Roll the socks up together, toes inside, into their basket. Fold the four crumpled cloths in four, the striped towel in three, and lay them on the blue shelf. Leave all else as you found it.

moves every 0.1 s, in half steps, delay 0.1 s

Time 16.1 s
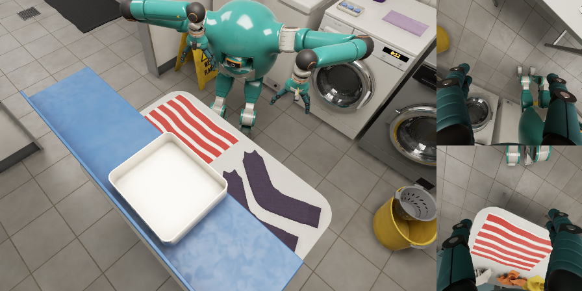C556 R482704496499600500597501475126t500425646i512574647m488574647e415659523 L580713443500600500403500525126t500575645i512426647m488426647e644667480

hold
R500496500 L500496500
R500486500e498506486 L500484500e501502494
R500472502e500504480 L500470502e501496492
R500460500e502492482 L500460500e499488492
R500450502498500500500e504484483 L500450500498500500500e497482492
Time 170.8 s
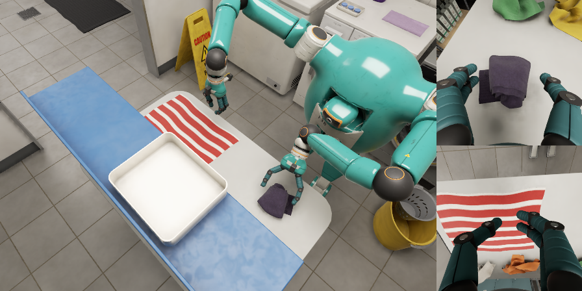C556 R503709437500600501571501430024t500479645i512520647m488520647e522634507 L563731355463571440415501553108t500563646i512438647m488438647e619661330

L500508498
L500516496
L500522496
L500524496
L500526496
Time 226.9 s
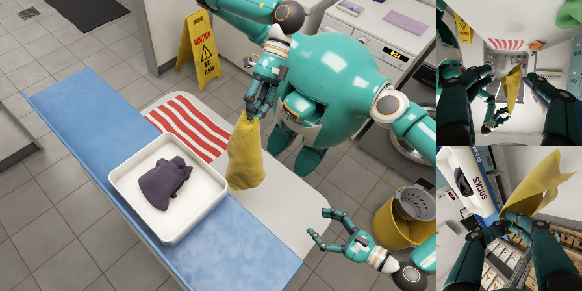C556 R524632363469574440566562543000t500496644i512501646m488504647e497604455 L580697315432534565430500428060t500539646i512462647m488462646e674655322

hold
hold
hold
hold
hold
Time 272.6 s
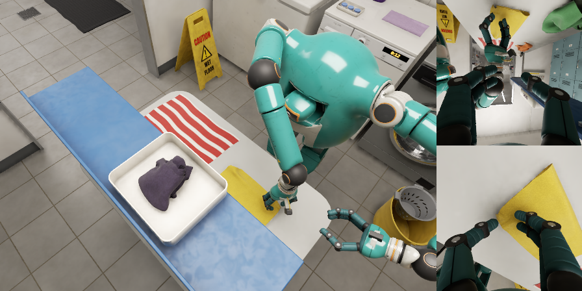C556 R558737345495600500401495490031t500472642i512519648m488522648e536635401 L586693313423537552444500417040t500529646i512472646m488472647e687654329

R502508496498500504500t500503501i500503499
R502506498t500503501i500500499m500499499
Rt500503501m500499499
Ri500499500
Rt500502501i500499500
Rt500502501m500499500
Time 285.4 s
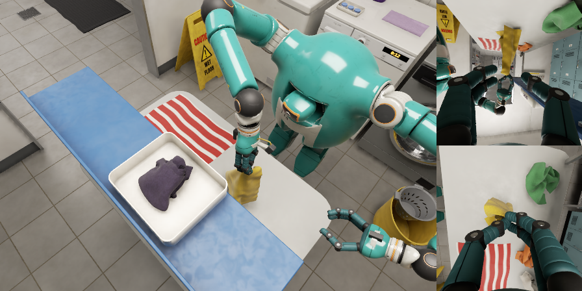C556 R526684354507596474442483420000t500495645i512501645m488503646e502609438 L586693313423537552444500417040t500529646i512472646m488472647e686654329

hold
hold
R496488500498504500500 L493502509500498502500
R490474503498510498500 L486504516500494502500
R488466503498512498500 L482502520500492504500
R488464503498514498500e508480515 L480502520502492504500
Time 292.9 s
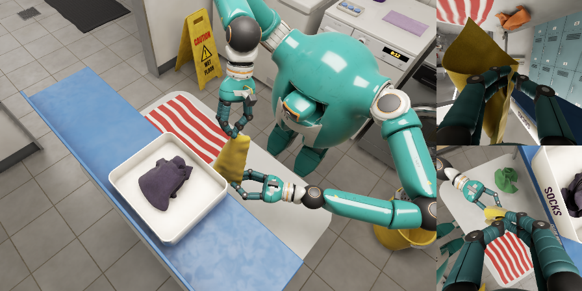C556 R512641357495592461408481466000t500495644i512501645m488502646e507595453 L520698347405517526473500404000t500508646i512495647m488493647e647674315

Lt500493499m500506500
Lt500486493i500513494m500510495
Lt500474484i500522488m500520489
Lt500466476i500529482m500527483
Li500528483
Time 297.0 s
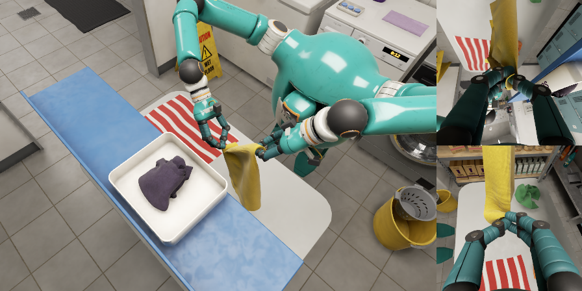C556 R507677370540568439421491439000t500496644i512501645m488503646e480627480 L531647345444581517445479419000t500503645i512500646m488497647e638597340

R502518500493494495500 L489474511493504495500e478502498
R502510500 L495484509
hold
hold
hold
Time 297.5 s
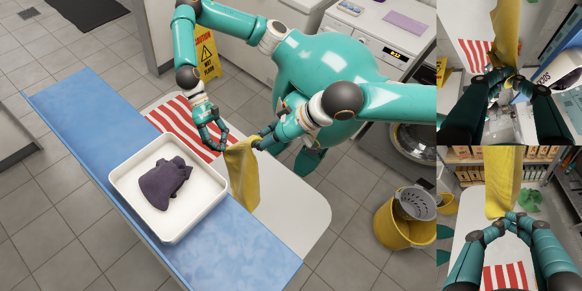C556 R507680370544564437423491436000t500496644i512501645m488503646e478631480 L529642347447584515442478421000t500503645i512500646m488497647e635597340

R494500505
R489500509498500498500t500521486i500485491m500483489
R487502513493500495500t500501496i500504498m500502497
R486504516491502491500t500480501i500522501m500520500 L500498500
R484506518489502487500t500474502i500525501m500525500
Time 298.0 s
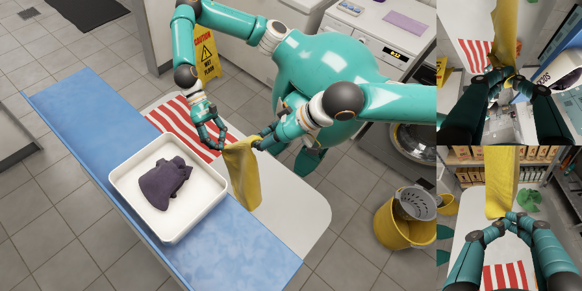C556 R506680371545563436423490437000t500496644i512501645m488503646e478633483 L529642347447584515442478421000t500503645i512500646m488497647e635597340

R484508522488502485500t500474503i500524502m500524501e492544539
R483510524486504483500t500487502i500513501m500512501e494548539
R483514526486504483500t500496500i500505500e497550543
R487516528484504484500t500501500e499552542
R489524529484504484500e500554540
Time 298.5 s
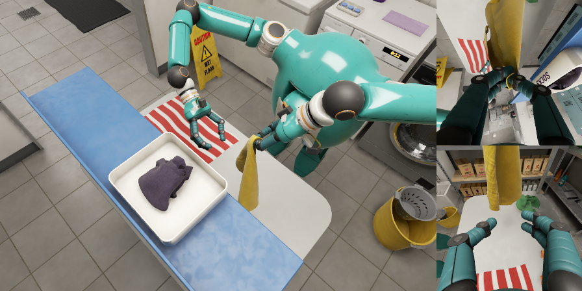C556 R502682377550549429421493440041t500470646i512528647m488528646e477643493 L529641347447583515442478421000t500503645i512500646m488497647e635597340

R491520527486502483500e504548538
R493518525486502485500e506546534
R496522523489502487500e505554530
R498526520491502487500e505560528
R498518518491502489500e509552527
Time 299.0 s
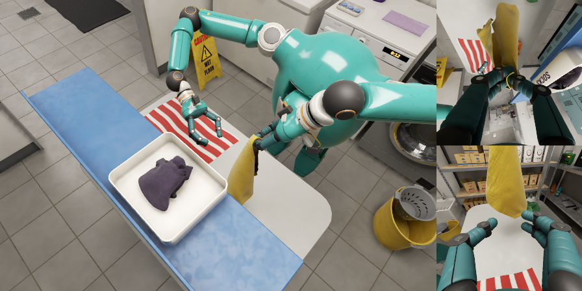C556 R500688385554530422418497443040t500471645i512528646m488529647e478657503 L529642347447584515442478421000t500503645i512500646m488497647e635597340

R500518516491502491500e511548525
R499510510
R500506504
hold
hold
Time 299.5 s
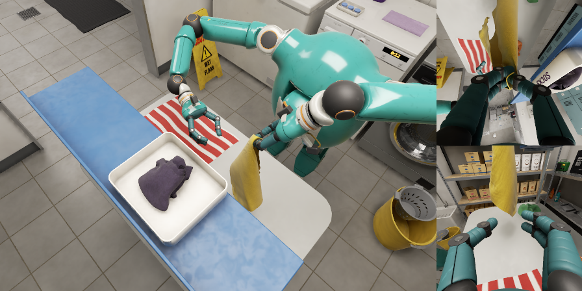C556 R500690388555522419417499444040t500471645i512528646m488529647e480666508 L529642347447584515442478421000t500503645i512500646m488497647e635597340

hold
hold
hold
hold
hold
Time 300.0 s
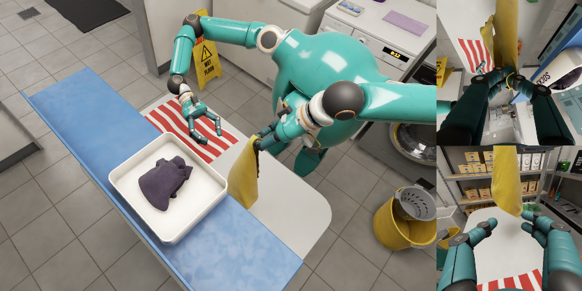C556 R500690388555522419417499444040t500471645i512528646m488529647e480666508 L529642347447584515442478421000t500503645i512500646m488497647e635597340

hold
hold
hold
hold
hold
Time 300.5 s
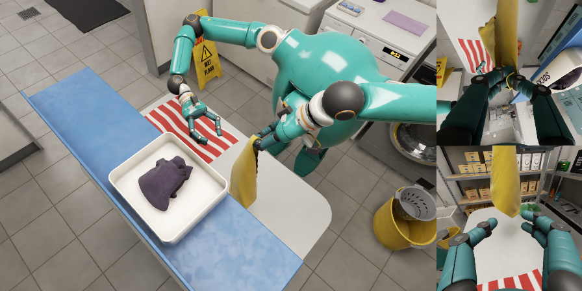C556 R500690388555522419417499444040t500471645i512528646m488529647e480666507 L529642347447584515442478421000t500503645i512500646m488497647e635597340

hold
hold
hold
hold
hold
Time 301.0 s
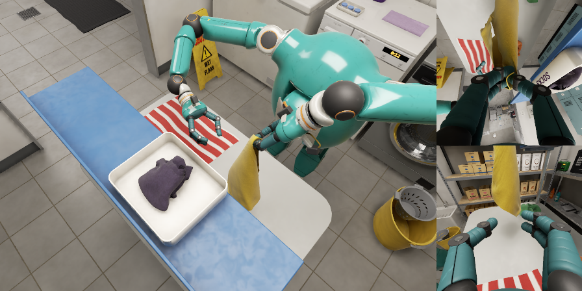C556 R500690388555522419417499444040t500471645i512528646m488529647e480666507 L529642347447584515442478421000t500503645i512500646m488497647e635597340

hold
hold
hold
hold
hold
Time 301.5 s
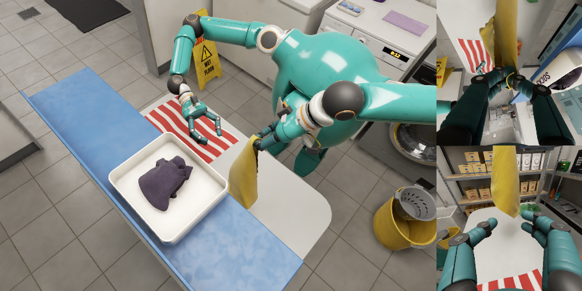C556 R500690388555522419417499444040t500471645i512528646m488529647e480666507 L529642347447584515442478421000t500503645i512500646m488497647e635597340

hold
hold
hold
hold
hold
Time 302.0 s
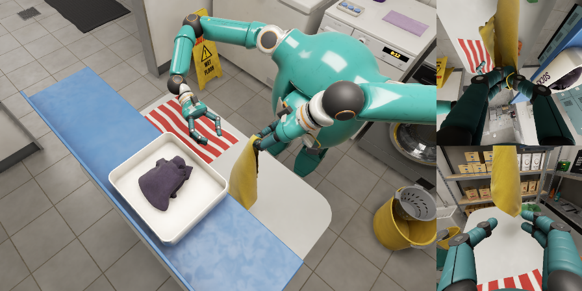C556 R500690388555522419417499444040t500471645i512528646m488529647e480666507 L529642347447584515442478421000t500503645i512500646m488497647e635597340

hold
hold
hold
hold
hold
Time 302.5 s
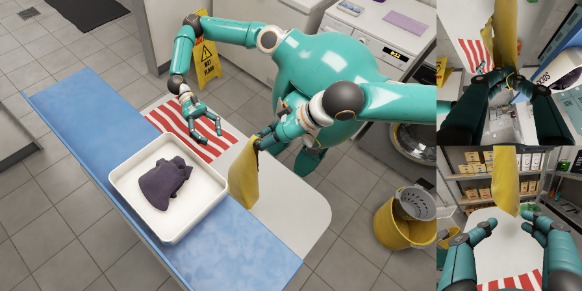C556 R500690388555522419417499444040t500471645i512528646m488529647e480666507 L529642347447584515442478421000t500503645i512500646m488497647e635597340

hold
hold
hold
hold
hold
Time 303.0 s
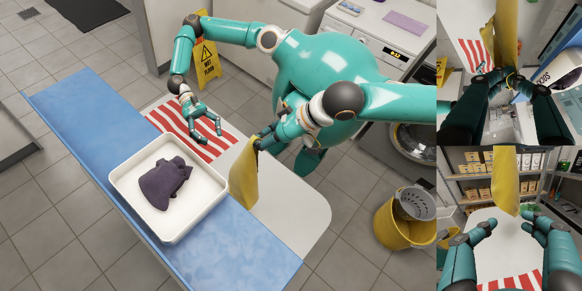C556 R500690388555522419417499444040t500471645i512528646m488529647e480666507 L529642347447584515442478421000t500503645i512500646m488497647e635597340

hold
hold
hold
hold
hold
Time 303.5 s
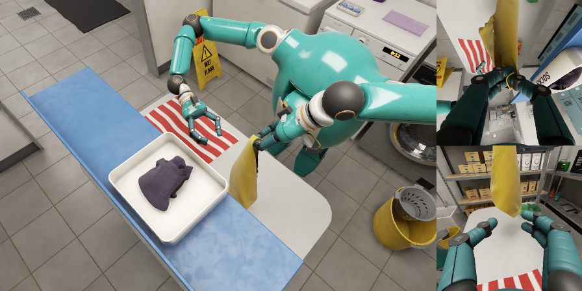C556 R500690388555522419417499444040t500471645i512528646m488529647e480666507 L529642347447584515442478421000t500503645i512500646m488497647e635597340

hold
hold
hold
hold
hold
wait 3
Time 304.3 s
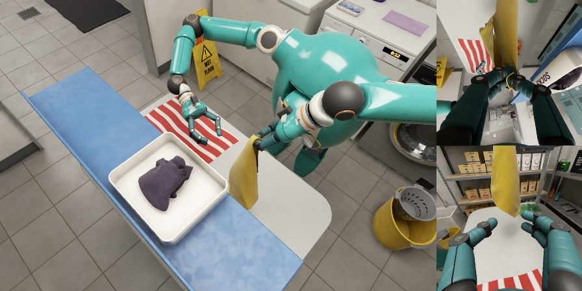C556 R500690388555522419417499444040t500471645i512528646m488529647e480666507 L529642347447584515442478421000t500503645i512500646m488497647e635597340

hold
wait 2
L500500500496508500500
L500500500492514499500
L502500498492516499500
L502500500492516501500
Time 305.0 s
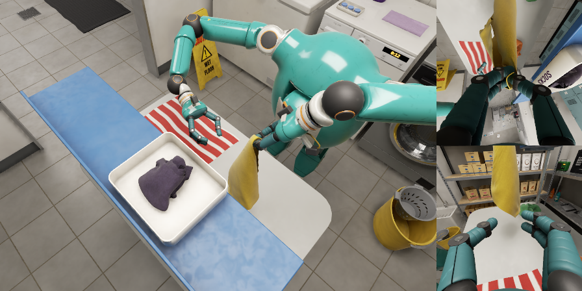C556 R500690388555522419417499444040t500471645i512528646m488529647e480666507 L529642347448584516438476425000t500503645i512500646m488497647e634597339

L502500500492516501500
R500500500 L502500500490516499500
L502500500490516499500
L502500502490518499500
L502500500490518499500
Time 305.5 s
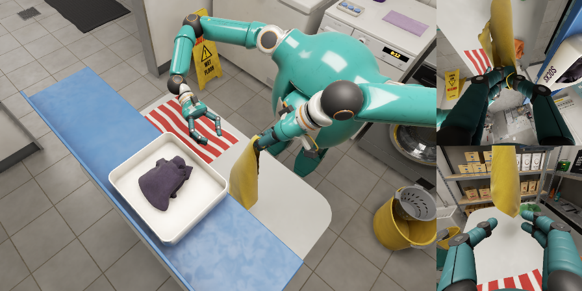C556 R500690388555522419417499444040t500471645i512528646m488529647e480666507 L530642347450585516428470437000t500503645i512500647m488497647e633598339

L502500500490520499500
L504500500490520499500
L502500500490520501500
L502500500490522501500
L504500500488522499500
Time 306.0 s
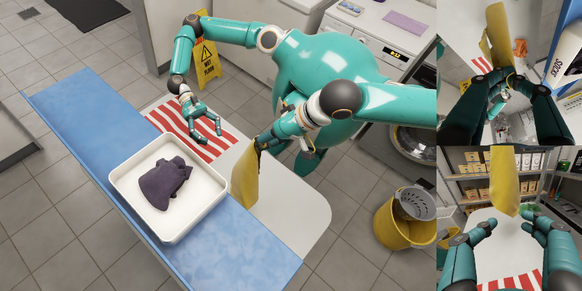C556 R500690388555522419417499444040t500471645i512528646m488529647e480666507 L531642347453587517419466453000t500503645i512500647m488497647e632599338

L502498502488522499500
L502500502488524499500
L502500500486526500500
L504500500486526500500
L504500500486526500500
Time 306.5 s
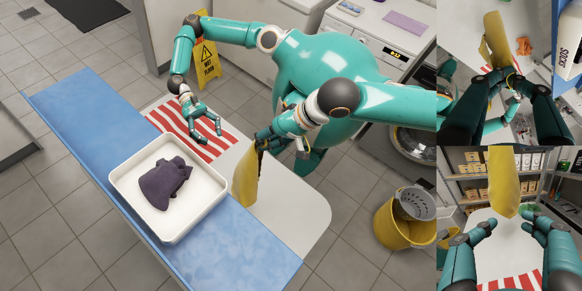C556 R500691388555522419417499444040t500471645i512528646m488529647e480666507 L532642347457589516411461478000t500503645i512501647m488497647e630600337

L504500502486528500500e498500502
L504500502484528500500
L504500500484528500500
L504496502484530500500
L504500500484530500500i500523485
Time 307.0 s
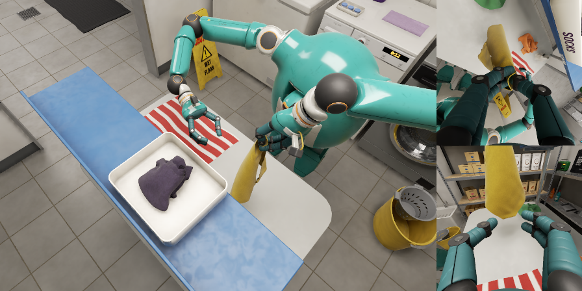C556 R500691388555522419417499444040t500471645i512528646m488529647e479666507 L533642347461591515408460504000t500503645i512501646m488497647e629601337

L504500502484530500500
L504500502484532500500
L504500502484532500500
L504500500484532500500
L504500500484532500500e496498502
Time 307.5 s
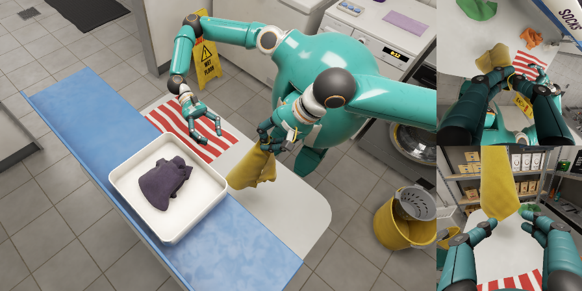C556 R500690388555522419417499444040t500471645i512528646m488529647e479666507 L534641347465593511415464538000t500503645i512501646m488497647e628601336

L504500502486534500500
L504498502488534499500
L504500500488534499500
L504500500486532500500
L504500502486532500500
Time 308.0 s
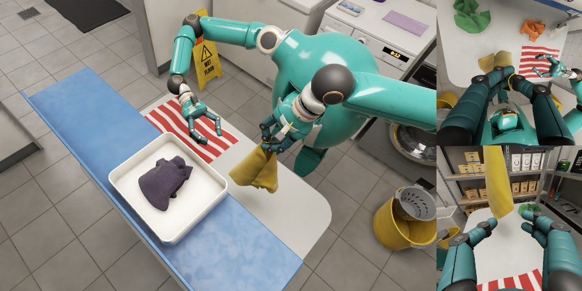C556 R500691388555522419417499444040t500471645i512528646m488529647e479666507 L535641347468594509432471567000t500502645i512501646m488497647e626602336

L506500501488532497500
L506500501488532497500e496500500
L504500502488532499500
L504500502488532499500
L504502500490530499500
